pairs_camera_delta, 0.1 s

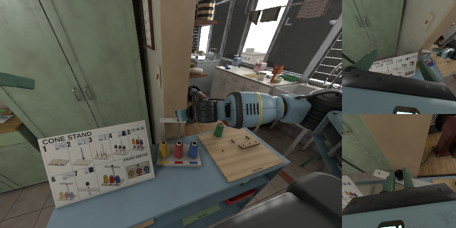R 46 -1 581, -35 3 93, 90 -24 35, 20. L -340 -67 224, 9 -4 99, 99 12 -9, 110. Base. Head -17 34. Camera 601, 0 -83 -56

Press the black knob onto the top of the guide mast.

R: position x=+0 y=-4 z=-4 rotation rx=-0.1 ry=+0.0 rz=-0.1 grip=-19 | L: position x=+1 y=-1 z=-2 rotation rx=+0.1 ry=+0.0 rz=+0.0 | base forward=+0 left=+0 turn_left=+0.0 | head pan=+0.1 tilt=+0.0
